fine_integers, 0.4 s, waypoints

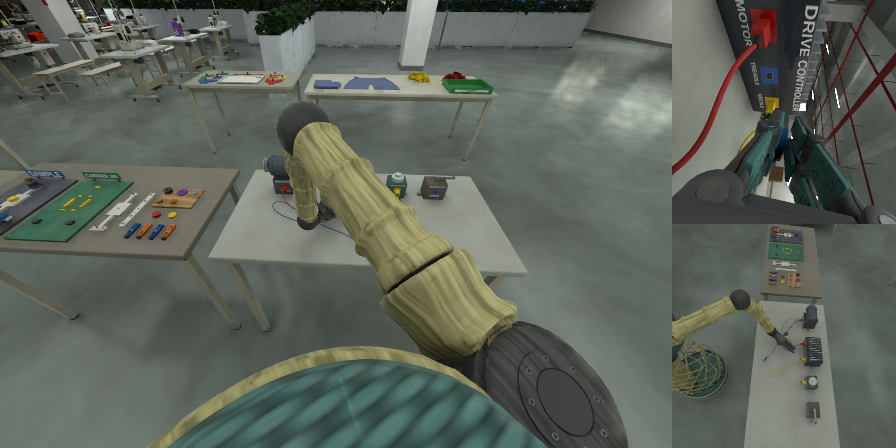R 835 -503 935, 29 -95 -7, -18 -13 98, 13. Base. Head -30 45. Camera 121 -41 1612, 61 -35 -71, -50 -87 0
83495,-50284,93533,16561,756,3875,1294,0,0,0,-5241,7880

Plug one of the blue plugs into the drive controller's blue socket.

86104,-51486,91168,15432,4456,4171,11,21,0,3,-5222,7889
